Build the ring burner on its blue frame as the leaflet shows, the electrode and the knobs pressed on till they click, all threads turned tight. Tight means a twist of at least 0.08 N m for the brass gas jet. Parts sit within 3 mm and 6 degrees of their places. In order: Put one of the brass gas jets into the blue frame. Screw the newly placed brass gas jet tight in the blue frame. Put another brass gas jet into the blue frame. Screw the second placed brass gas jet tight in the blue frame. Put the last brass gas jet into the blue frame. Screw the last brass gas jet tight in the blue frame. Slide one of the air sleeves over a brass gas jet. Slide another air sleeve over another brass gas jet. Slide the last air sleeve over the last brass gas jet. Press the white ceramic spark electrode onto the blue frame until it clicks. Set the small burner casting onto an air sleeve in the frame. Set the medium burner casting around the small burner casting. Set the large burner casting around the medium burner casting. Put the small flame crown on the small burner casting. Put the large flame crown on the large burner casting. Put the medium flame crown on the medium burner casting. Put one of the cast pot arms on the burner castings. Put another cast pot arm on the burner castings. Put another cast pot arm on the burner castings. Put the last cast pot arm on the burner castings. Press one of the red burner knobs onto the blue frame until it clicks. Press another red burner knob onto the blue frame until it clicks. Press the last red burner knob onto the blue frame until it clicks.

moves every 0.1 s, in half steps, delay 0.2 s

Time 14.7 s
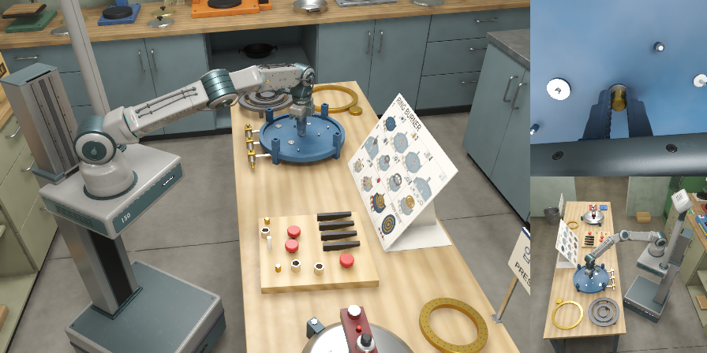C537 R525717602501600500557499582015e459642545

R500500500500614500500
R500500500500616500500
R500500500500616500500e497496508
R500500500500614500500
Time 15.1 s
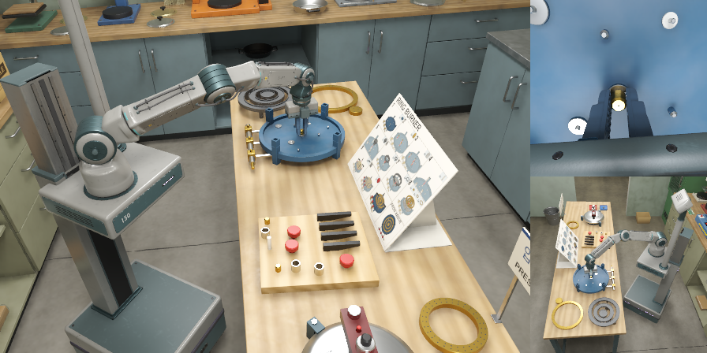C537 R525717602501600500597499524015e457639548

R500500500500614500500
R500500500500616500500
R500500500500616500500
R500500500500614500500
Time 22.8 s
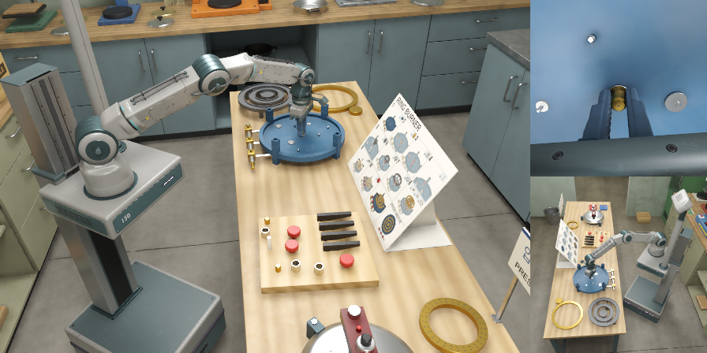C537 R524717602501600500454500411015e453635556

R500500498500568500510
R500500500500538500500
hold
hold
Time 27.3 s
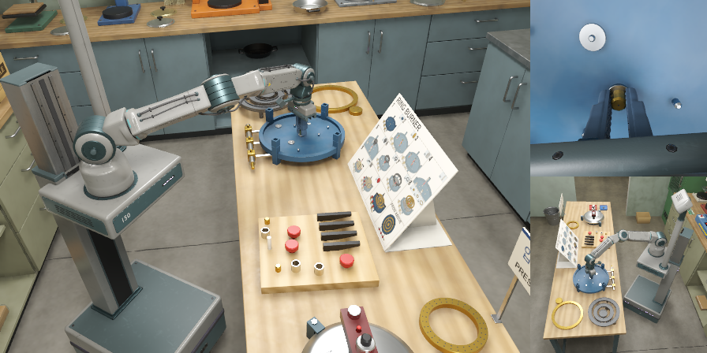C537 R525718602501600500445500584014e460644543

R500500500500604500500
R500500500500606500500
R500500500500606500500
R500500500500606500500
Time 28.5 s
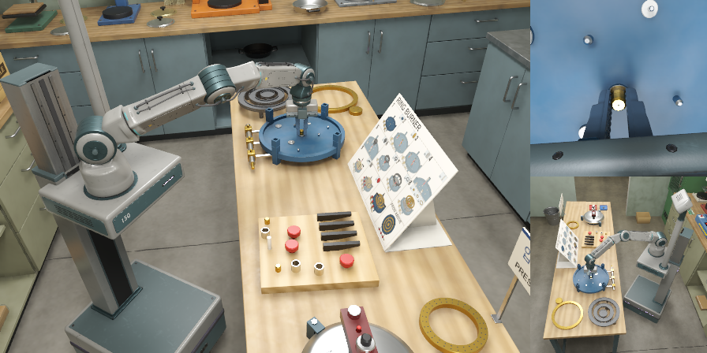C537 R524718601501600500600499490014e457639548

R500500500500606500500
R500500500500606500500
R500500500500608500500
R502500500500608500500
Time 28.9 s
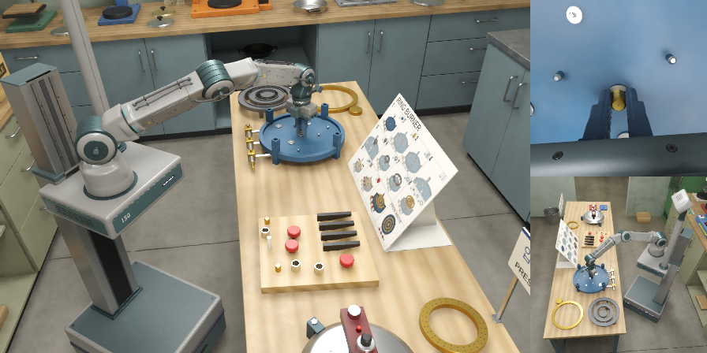C537 R524718602501600500565500424014e456637551

R502500500500606500500e497498508
R502500500500606500500
R502500500500606500500
R502500500500604500500
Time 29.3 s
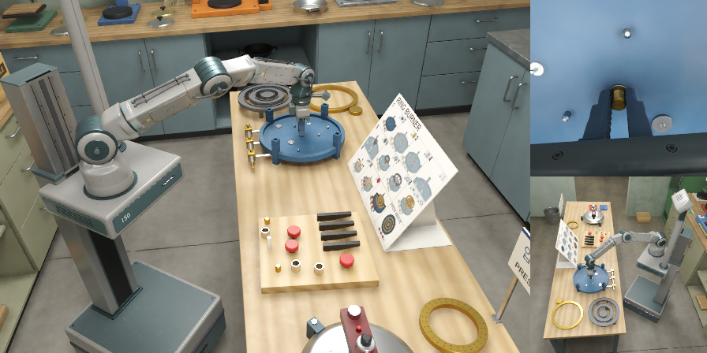C537 R524718602501600500494500400014e454636553

R502500500500586500500
R500500500500564500500
R498500500500536500500
hold
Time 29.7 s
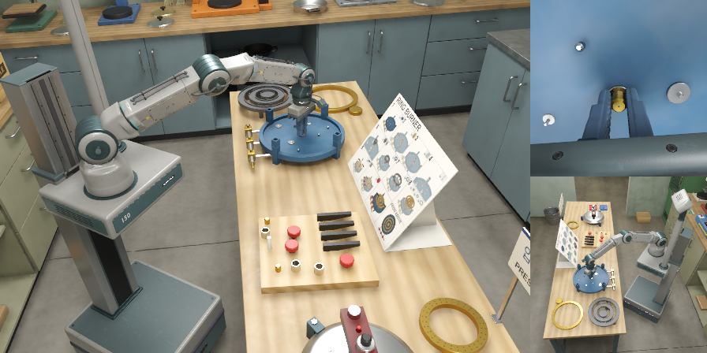C537 R525718602501600500434501425015e453635556

hold
R500500500500540500500
R500500500500574500500
R500500500500560500500
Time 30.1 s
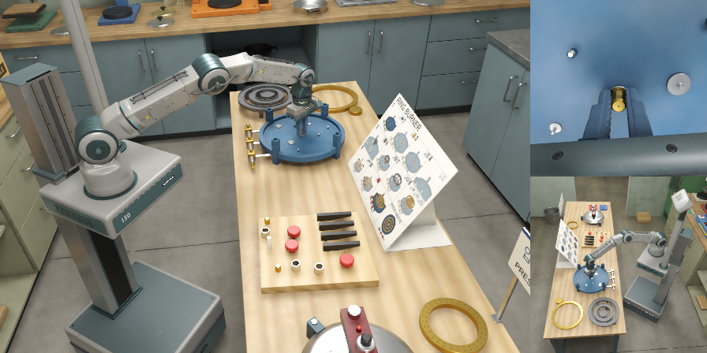C537 R525718602501600500425501434015e453635556

R500500500500526500500
hold
hold
R500500500500500500510
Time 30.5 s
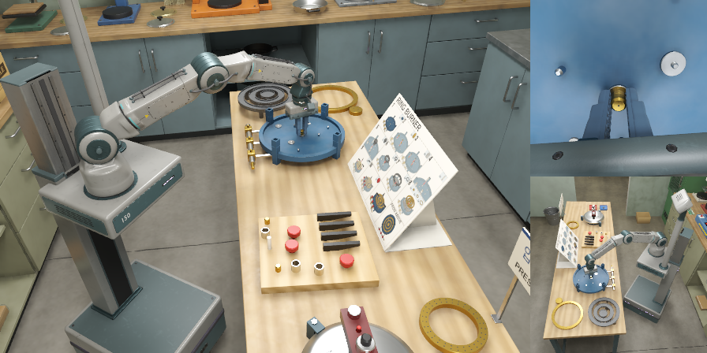C537 R524718602501600500407501463015e452634558

hold
hold
hold
R500498498
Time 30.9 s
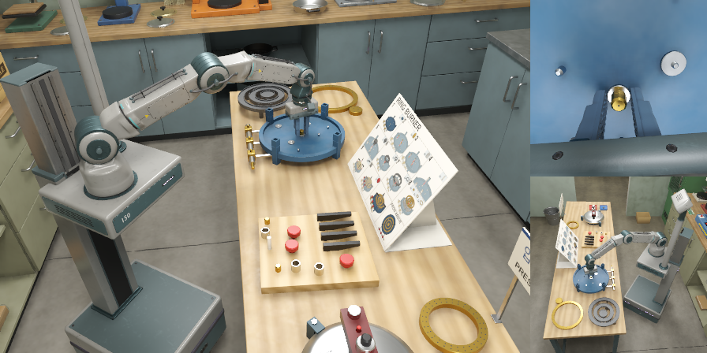C537 R525718602501600500407501463025e452634558

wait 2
R500500500
hold
R500496500
R500474500
R500448498
R495428488500494500500
R491426475500486500506
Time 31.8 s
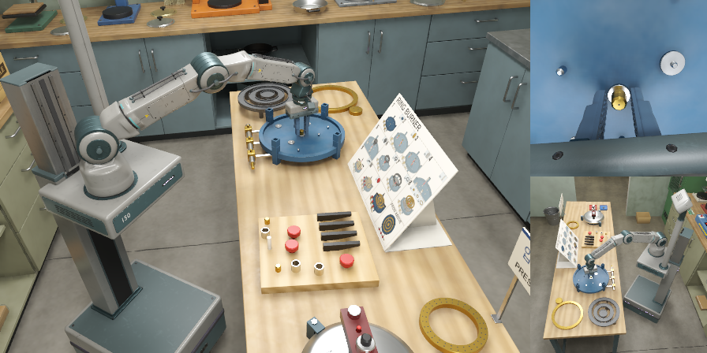C537 R525716602501600500407501463025e452634558

R484448445500468500500
R477478416500452500500e489428427
R469500389500436500500
R465506373500428500500
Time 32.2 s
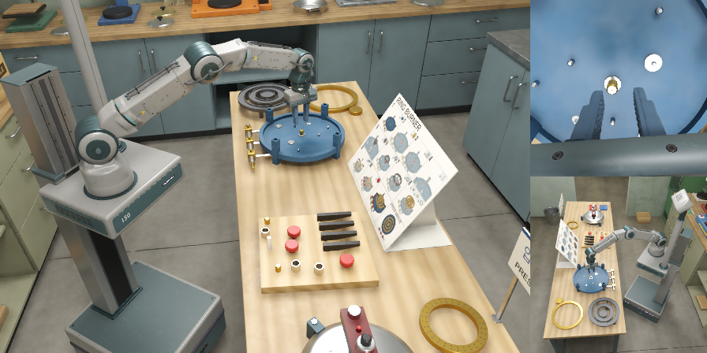C537 R523702596501600500412501453031e449623553

R462510367500424500500
R462512367500422502500
R463512369500422502500
R463510369500422500500
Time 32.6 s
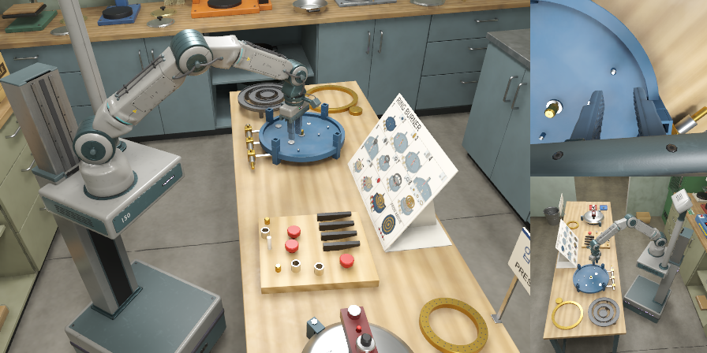C537 R516703571502600500445501416031e445608533

R462510367498422500500
R462512367498422500500e470482405
R463512369500422502500
R462512367500424500500
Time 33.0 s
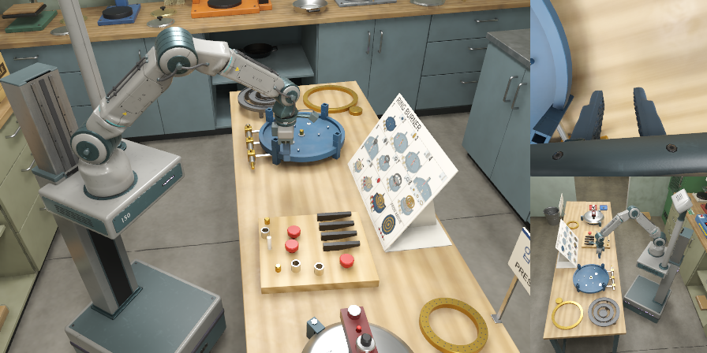C537 R508706544501600500498500400031e439601514

R462510367500424500500
R463512371498422500500
R465512373498424502500
R468510383500430500500
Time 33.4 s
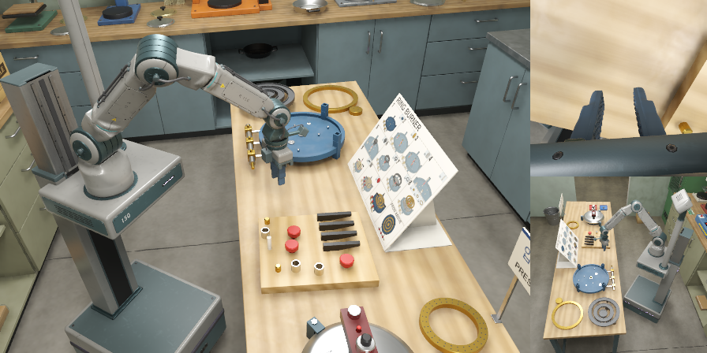C537 R500708516501600500551499414031e431598494

R472508404500444500500
R479506430500458500500e473510448
R490504463498476500500e487508469
Re495504488
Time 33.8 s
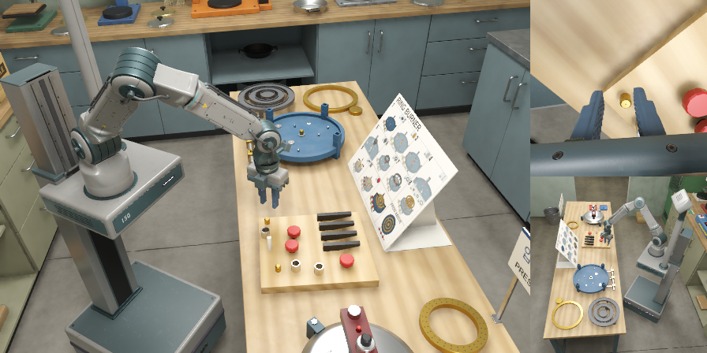C537 R493711492501600500586499449031e423599478

hold
hold
R500510500
R498524500
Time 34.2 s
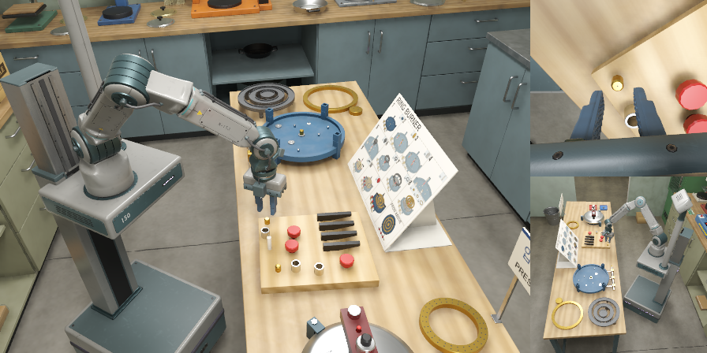C537 R491711487501600499591499458031e421601474

R498538502
R500542500
R500536498
R500526500
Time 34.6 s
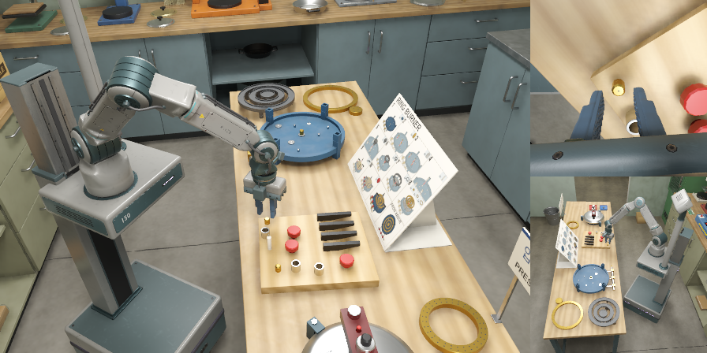C537 R491715487501600499591499458031e423602474

R500516500
R500510500
hold
hold
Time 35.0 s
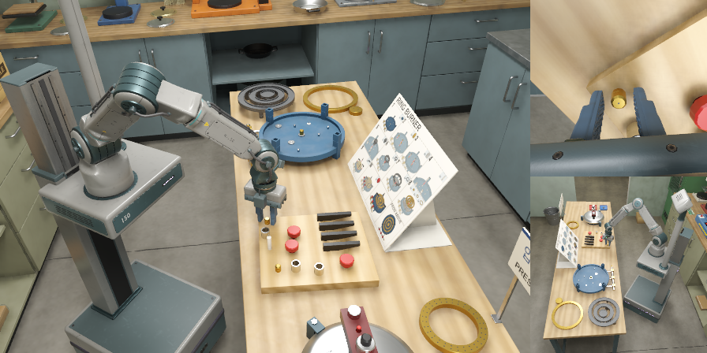C537 R491722487501600499591499458031e426605473

R500498500500500500469
hold
hold
R500500500
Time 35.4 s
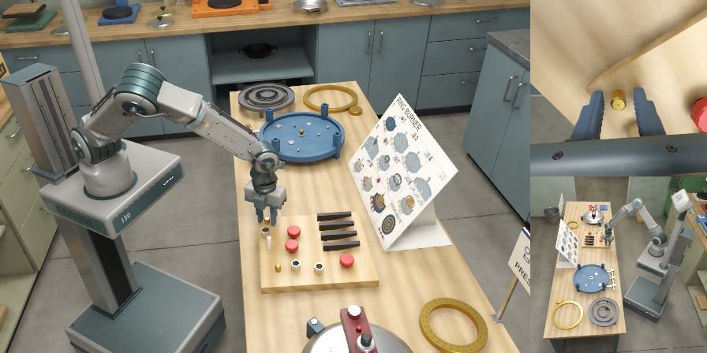C537 R491722487501600499591499458022e426606473

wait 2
R500474504500498500500
R501450510500494500500
R505442528500478500500
R511452549500460500500
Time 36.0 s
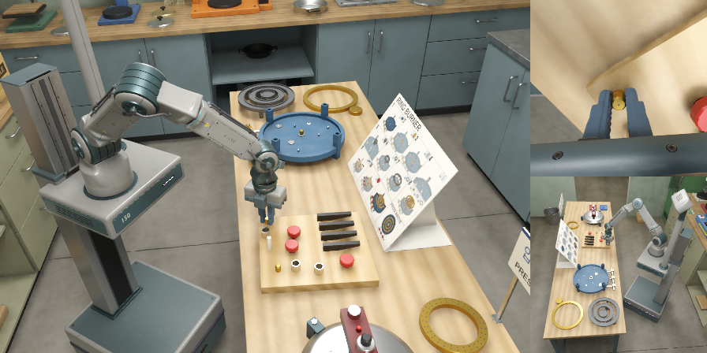C537 R491720487501600499591499458014e426605474

R517468573500442502500
R519478591500428502500
R522484600500420500500
R523484604502418500500
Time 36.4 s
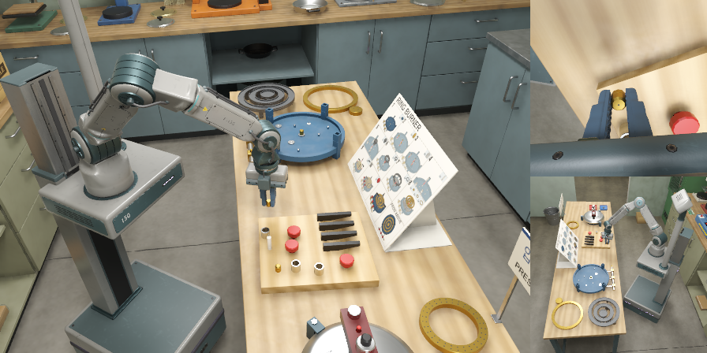C537 R494710497501600499599499484014e424601476

R523484604502418500500
R522484602500418500500e540528520
R522484602500418498500
R523484604502418500500
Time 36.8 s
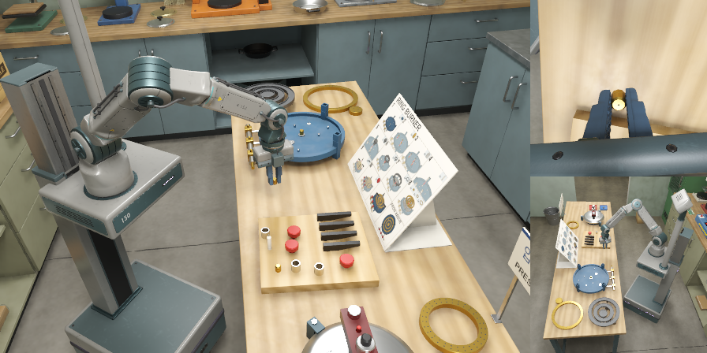C537 R498707518501600500591500541014e431605481

R523482604502418500500
R522482602500418500500
R522482602500418498500
R520484600500420498500
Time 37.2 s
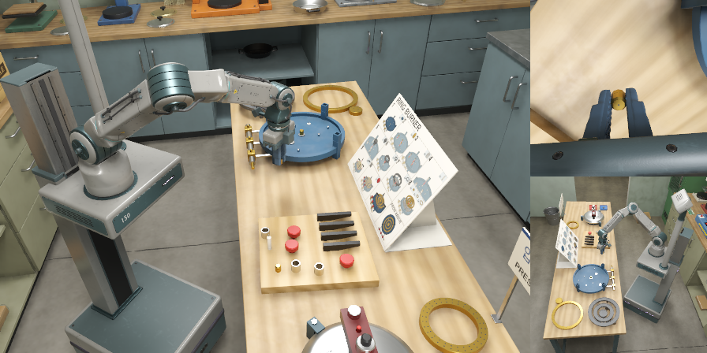C537 R503703540501600500552500585014e441612488

R519486591500430500500
R515490573500442500500
R511494549502460500500e521526528
R507500531502474500500e514520515
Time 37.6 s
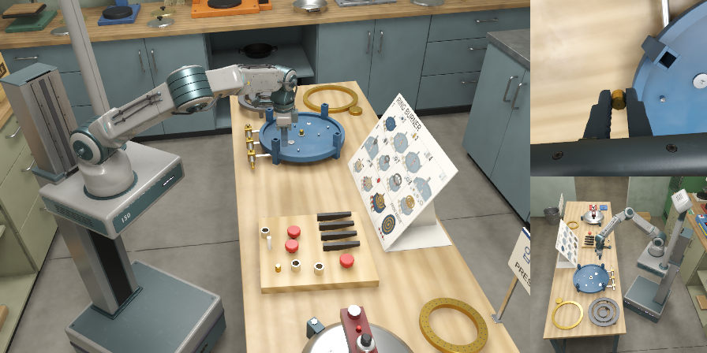C537 R508700560501600500498500600014e449618499

R508510537502470500500e519524524
R512522557500454498500e524534542
R516534577500440498500e532550559
R518540583500434500500
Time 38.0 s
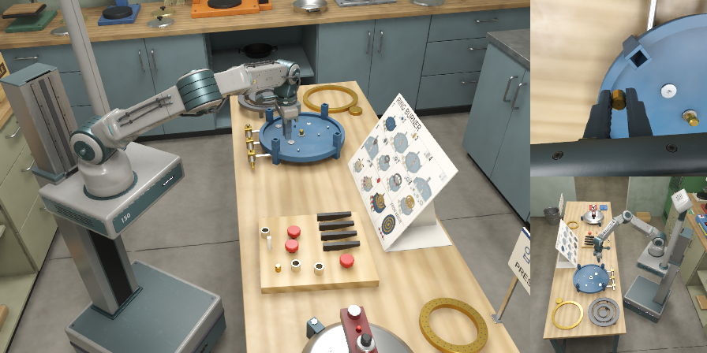C537 R510700570501600501473499596014e454623504

R515536573500442500500
R511528553500458498500
R505514528500476498500
hold
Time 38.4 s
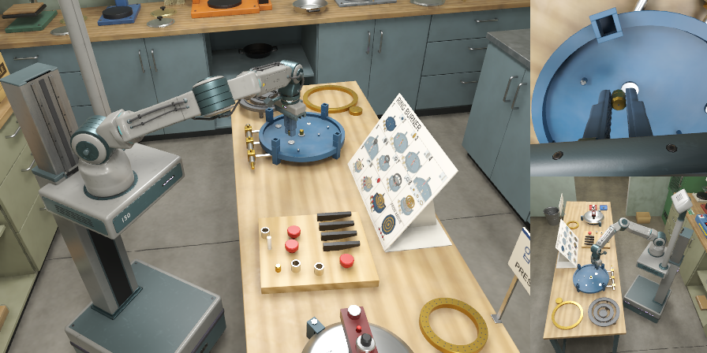C537 R514708586500600500435500576014e460634518

hold
hold
hold
R500510500
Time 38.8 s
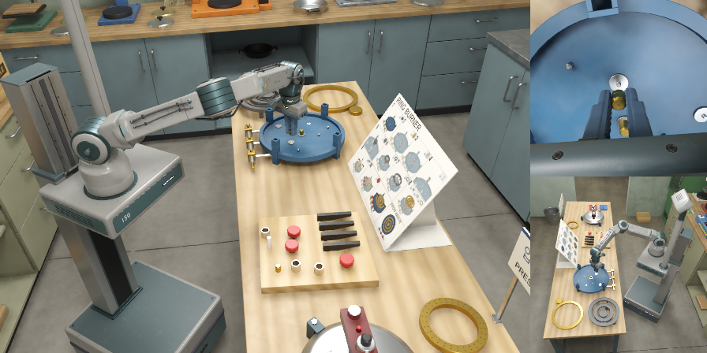C537 R514709589501600500427501568014e460636521

R500520500
R500528500
R500526502502500500500
R500524500
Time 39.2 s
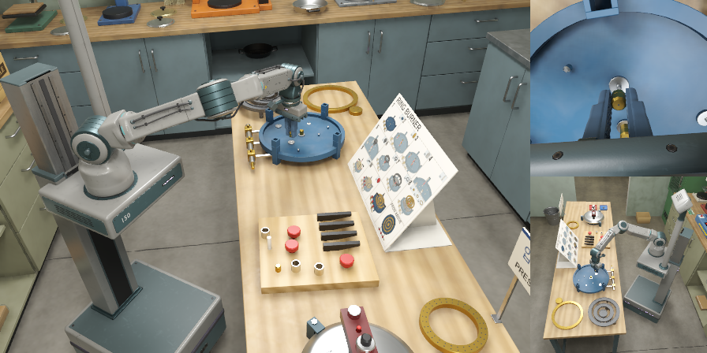C537 R514712589501600500427501568014e461637521

R500518498
R500510500
hold
hold
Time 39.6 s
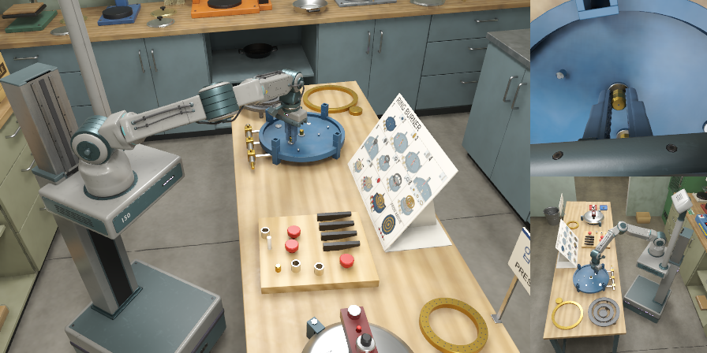C537 R514717589501600501427500568014e461639521

R502502500500524500500
R500502500500550500500e498496500
R500502500500580500500
R500502500500602500500
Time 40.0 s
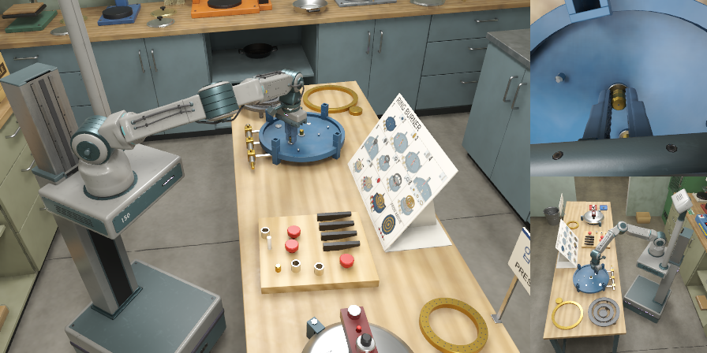C537 R514717589501600501435500576014e461639521

R500502500500614500500e495484511
R500502500500614502500
R500502500500614502500
R500502500500616502500
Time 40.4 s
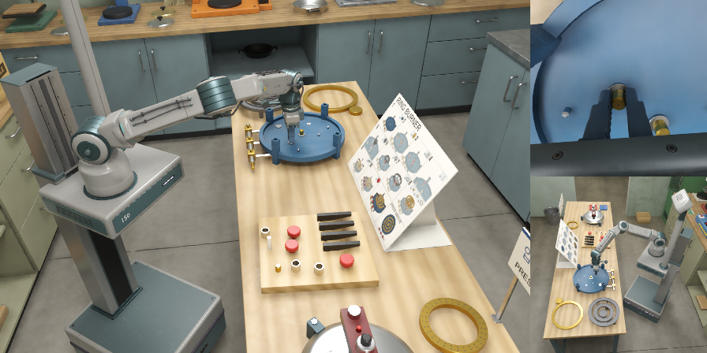C537 R514717589501600501502499600014e460636523

R500502500502616500500
R500502500500614500500e493484513
R500502500500614502500
R500502500502616502500
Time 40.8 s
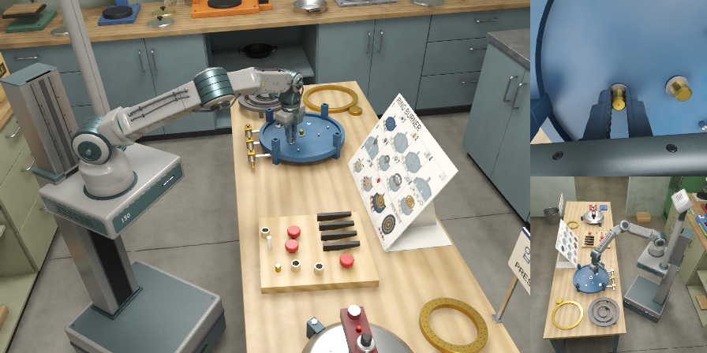C537 R514717589501600501568499574014e459632526

R500502500500616500500
R500502500500614500500
R500502500500614502500e492486519
R500502500500614502500
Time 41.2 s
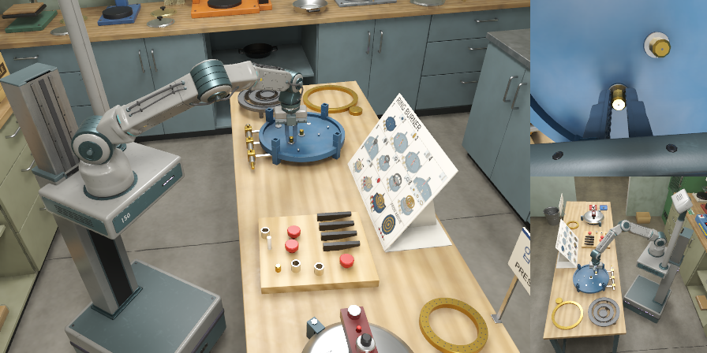C537 R514717589501600501599499490014e457628529

R500502500500616502500
R500502500500616500500
R500502500500614500500
R500502500500614502500e488488521
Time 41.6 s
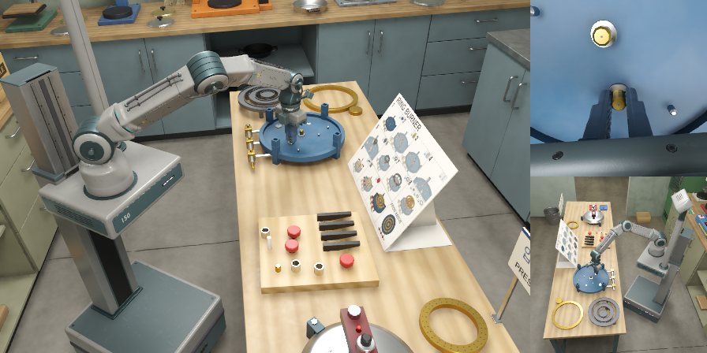C537 R514717589501600501560500420014e454624534

R500502500502614502500
R500502500502616502500
R500502500500616502500
R500502500500612500500e490492523
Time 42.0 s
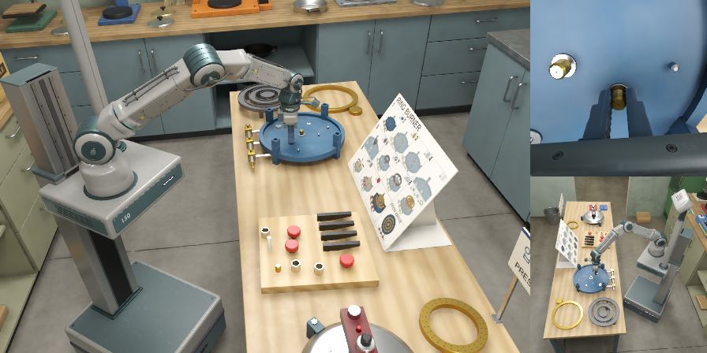C537 R514717589501600501482501402014e452621539

R500502500500592500500
R500502500502566500511
R500502500500536500500
hold
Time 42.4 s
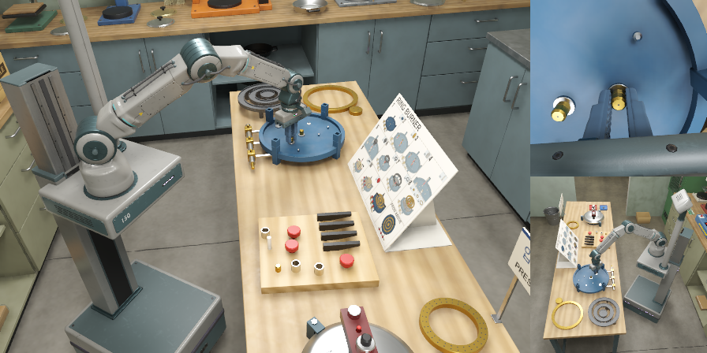C537 R514717589501600501421501439015e449619544

R500498500
R500498500500496500500
R500498500500476500500
R500500500500452500500
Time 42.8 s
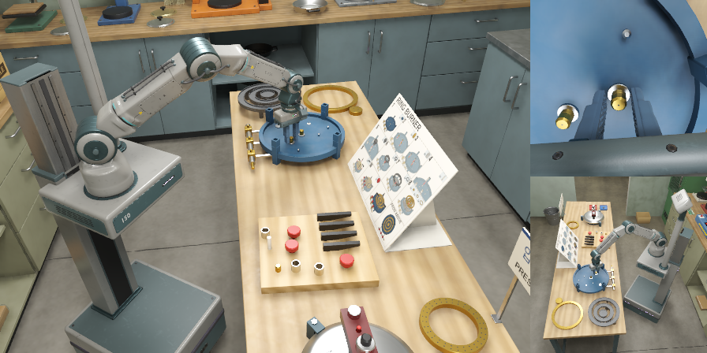C537 R514717590501600501415501447025e449618545

R500500500500422500500
R500500498500398500500
R500500498500388498500
R500500500500386498500
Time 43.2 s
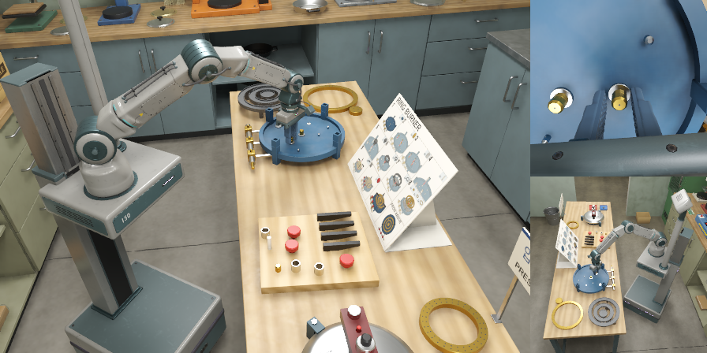C537 R514717590501600501436501423025e450619543

R500500500500386500500
R500500500500384500500e517520468
R500500498500384500500
R500500498500386498500
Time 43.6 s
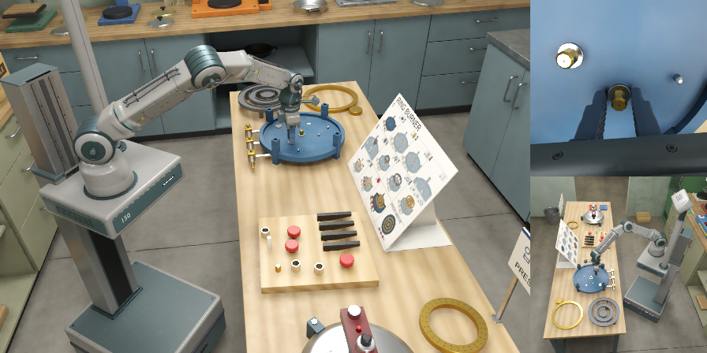C537 R514717589501600501523500403025e452622538

R500500500500386498500
R500500502500386498500
R500500500498386500500
R500498500498384500500e512522479
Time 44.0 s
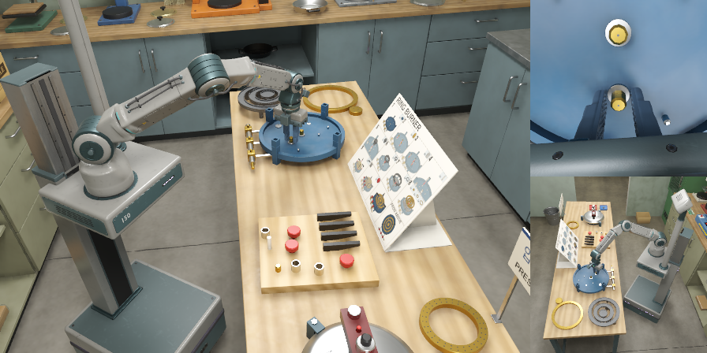C537 R514717589501600501587499451025e455625532

R500500500500384498500
R500500498500386498500
R498500498500386500500
R498500500500386500500e510524481
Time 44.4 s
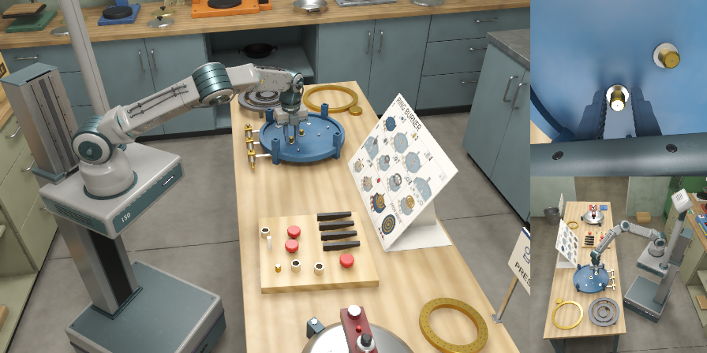C537 R515717589502600501595498531025e458629528

R500500500500384498500
R500500500500384498500
R500500500500386500500
R500500498500386500500e509524487
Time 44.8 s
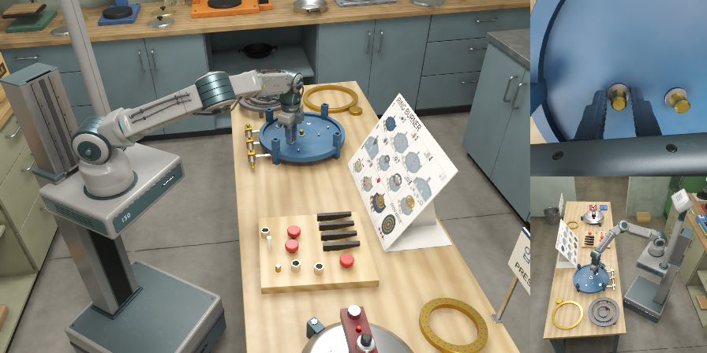C537 R514717589501600501550499586025e459634524

R502500500500386498500
R498500500500388498500
R498500500500408498500
R500500498500432500500e505516493
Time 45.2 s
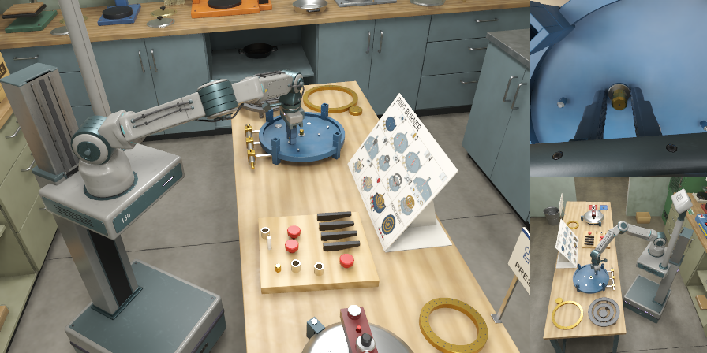C537 R514717589501600501471500596025e461638522

R500500500500464500500
R500500500500488500500
R500498502500498500500
hold
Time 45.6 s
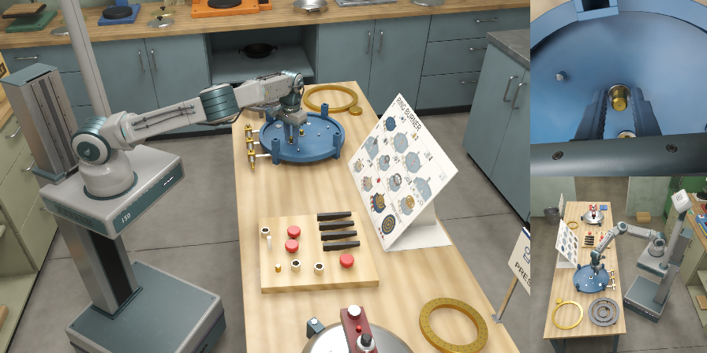C537 R514717589501600501427500569025e462640520

R500500500
R498500498500500500475
hold
R500500500
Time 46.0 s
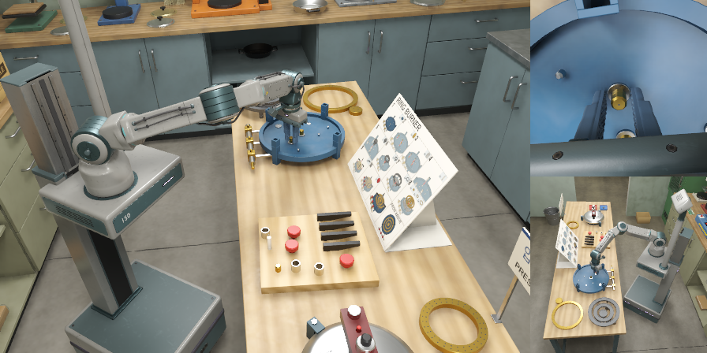C537 R515717589501600501427500568025e462640521

hold
R500500500500504500500
R500500500500524500500
R500500500500548500500
R500500500500578500500
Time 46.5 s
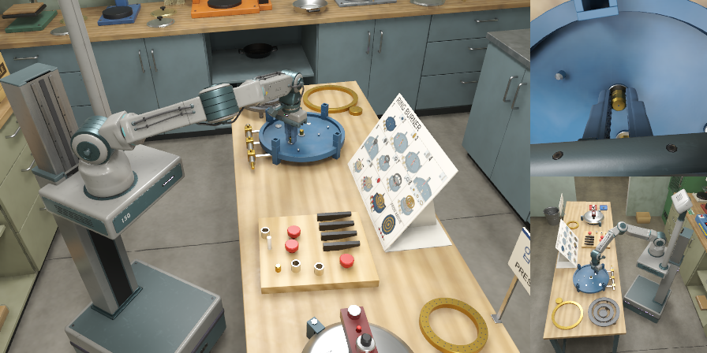C537 R514717589501600501427500568015e462640521

R500500500500602500500e497486508
R500500500500612500500
R500500500502614502500
R500500500502616502500
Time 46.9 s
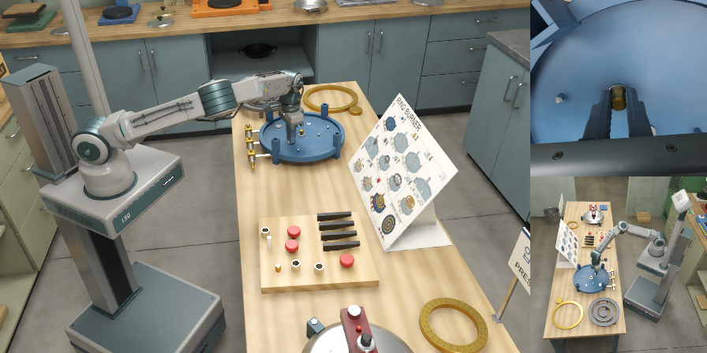C537 R514717589501600501461500592015e461638522

R500500500502616502500e495484515
R500500500500614500500
R500500500500614500500
R500500500500616502500e492482517
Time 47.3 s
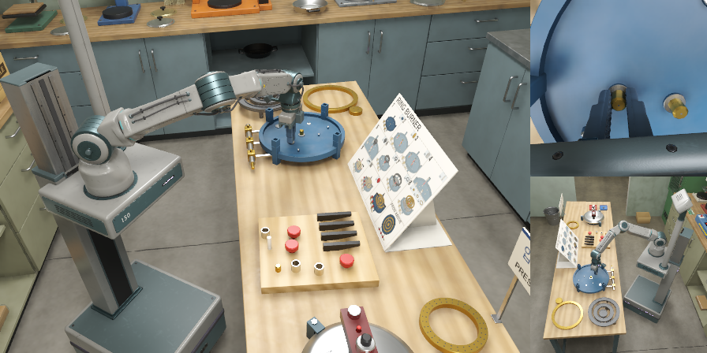C537 R514717589501600501551499586015e459633525

R500500500502616502500
R500500500500614500500
R500500500500614500500e492484517
R500500500500616500500
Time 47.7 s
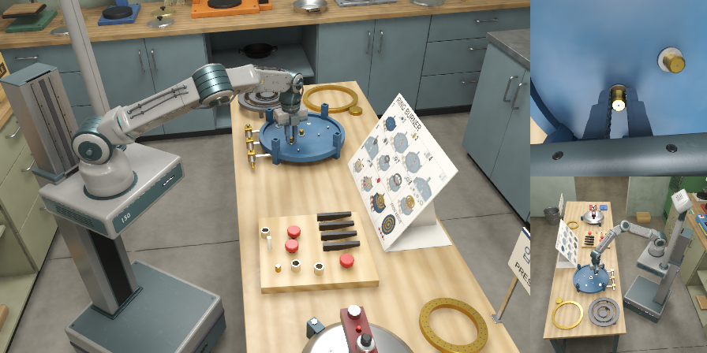C537 R514717589501600501598499521015e457629528

R500500500500616502500
R500500500500614502500
R500500500500614500500
R500500500502614500500
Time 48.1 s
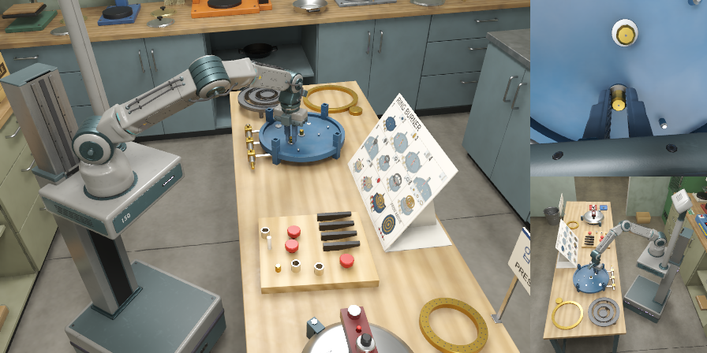C537 R514717589501600500581499442015e455626532

R500500500502616502500e490486519
R500500500502616502500
R500500500502614502500
R500500500500614500500
